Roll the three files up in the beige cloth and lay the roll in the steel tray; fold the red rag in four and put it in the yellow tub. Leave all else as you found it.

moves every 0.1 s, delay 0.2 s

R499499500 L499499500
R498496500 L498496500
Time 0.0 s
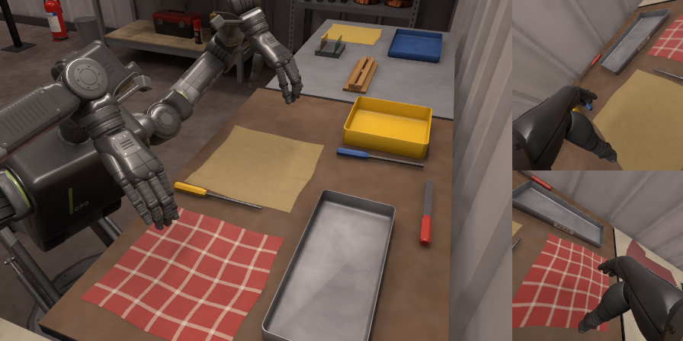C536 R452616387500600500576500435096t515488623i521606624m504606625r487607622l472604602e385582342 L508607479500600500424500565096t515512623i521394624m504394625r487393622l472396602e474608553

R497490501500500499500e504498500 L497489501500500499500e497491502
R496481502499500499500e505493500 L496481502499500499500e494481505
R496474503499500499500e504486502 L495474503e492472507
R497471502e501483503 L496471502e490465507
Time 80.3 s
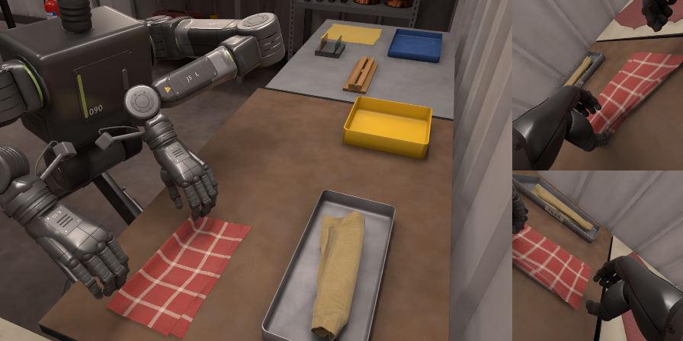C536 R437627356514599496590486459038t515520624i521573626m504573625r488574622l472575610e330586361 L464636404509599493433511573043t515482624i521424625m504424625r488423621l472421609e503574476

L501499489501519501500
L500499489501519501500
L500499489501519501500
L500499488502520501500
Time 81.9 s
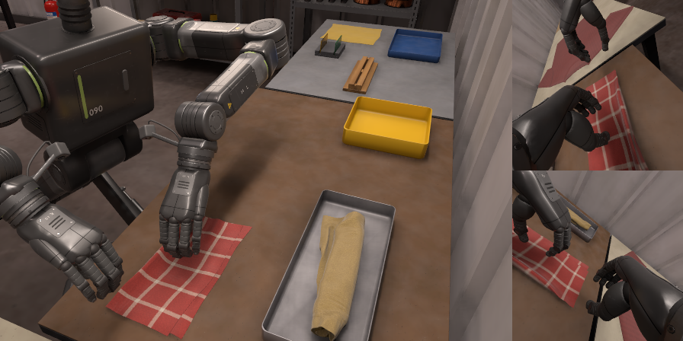C536 R437627355514599496590486459038t515520624i521573626m504573625r488574622l472575610e329586361 L464637384500600499533501595043t515482624i521424625m504424625r488423621l472421609e505580477

hold
hold
hold
L500512501
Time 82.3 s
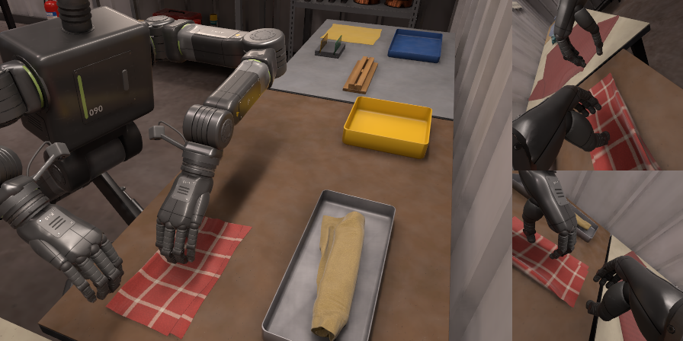C536 R437627355514599496590486459038t515520624i521573626m504573625r488574622l472575610e329586361 L464637382500600500541500591043t515482624i521424625m504424625r488423621l472421609e504582476

L500525501
L500530501
L500523501e499510498
L499514501
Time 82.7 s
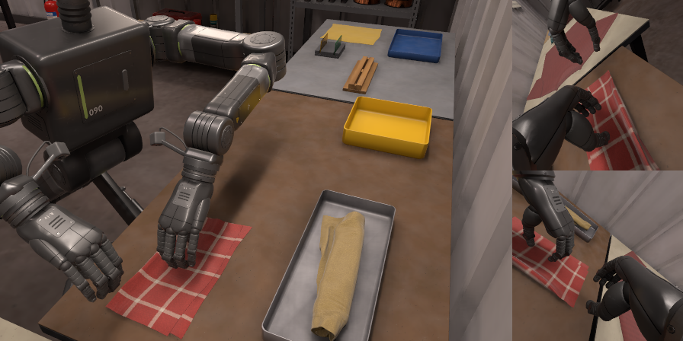C536 R437627355514599496590486459038t515520624i521573626m504573625r488574622l472575610e330586361 L464643382500600500541500591043t515482624i521424625m504424625r488423621l472421609e504587476

hold
L499504502500500500500
Li501499500
hold
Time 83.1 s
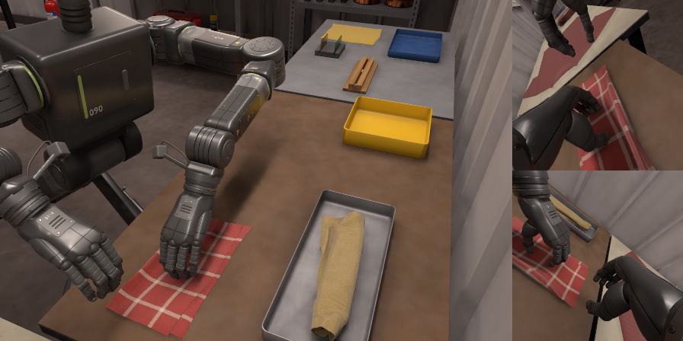C536 R437627355514599496590486459038t515520624i521573626m504573625r488574622l472575610e330586361 L464647382500600499541501591044t514483624i521425625m504424625r488423621l472421609e504587475

R500499501 Lt501495500i500504500m500504500r500505500l500506500
hold
Lm500504500l500505500
Lt500495500i500504500m500504500r500504500l500505500
Li500504500m500504500r500504500l500505500
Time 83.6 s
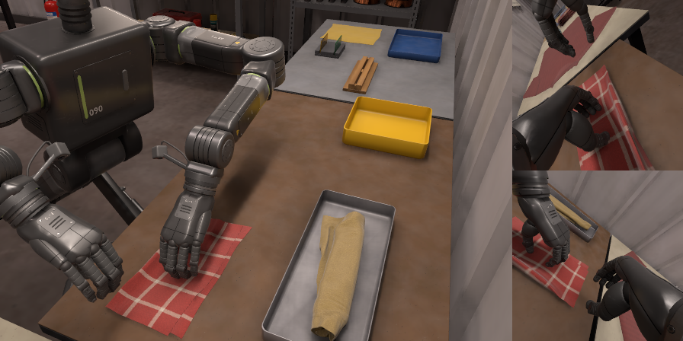C536 R437627355514599496590486460038t515520624i521573626m504573625r488574622l472575610e330586361 L464647382500600499541501591040t515482624i521427625m504427625r488427621l472426609e504587475

Li500504500m500504500r500504500l500505500
Lt501495500i500504500m500504500r500504500l500505500
Lt501495500i500504500m500504500r500504500l501505500
Lt501494500i500504500m500504500r500504500l501505500
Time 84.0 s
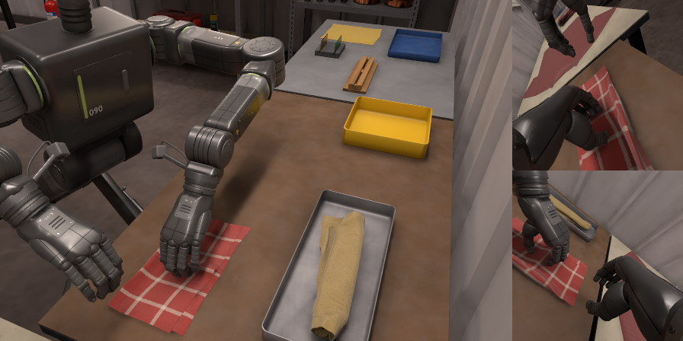C536 R437627355514599496590486460038t515520624i521573626m504573625r488574622l472575610e330586361 L463647382500600499541501591034t514480624i521431625m504431625r488432621l472432609e504587475

Lt501494500i500504500m500504500r500504500l500505500
Lt501493500i500504500m500504500r500504500l500505500
Lt501493500i500504500m500504500r500504500l500505500
Lt501493500i500505500m500504500r500504500l500505500
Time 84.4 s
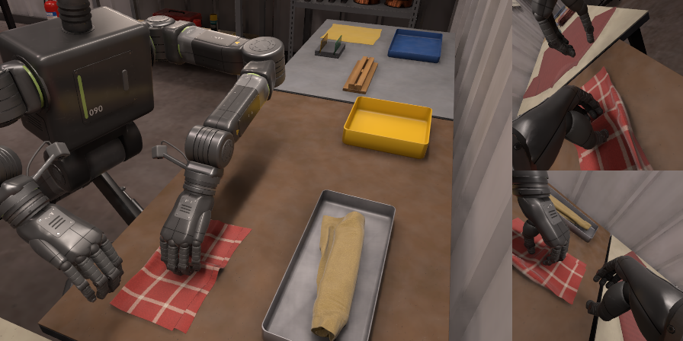C536 R437627355514599496590486460038t515520624i521573626m504573625r488574622l472575610e330586361 L464647382500600499541501591028t514478625i521435625m504436625r488437621l473438609e504587475

Lt501492499i500505500m500505500r500504500l500505500
Lt501492499i500505500m500505500r500504500l500505500
Lt501493500i500505500m500505500r500504500l500505500
Lt500494500i500505500m500505500r500504500l500505500
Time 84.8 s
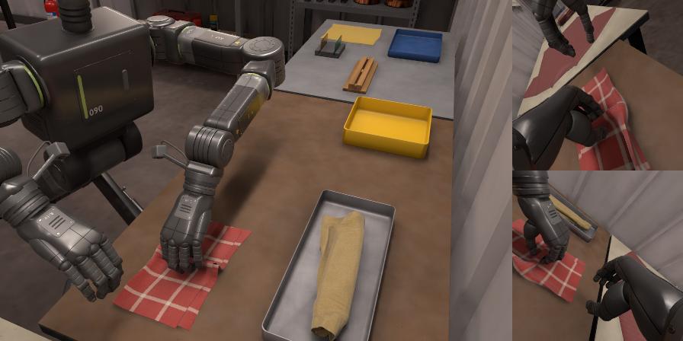C536 R437627355514599496590486460038t515520624i521573626m504573625r488574622l472575610e330586361 L464647382500600499541501591017t514473625i521440625m504440625r488442621l472444609e504587475

Lt500494500i500505500m500505500r500504500
Lt500498500i500506500m500505500r500504500
Li500507499m500506499r500504500
Li500508498m500506499r500505500
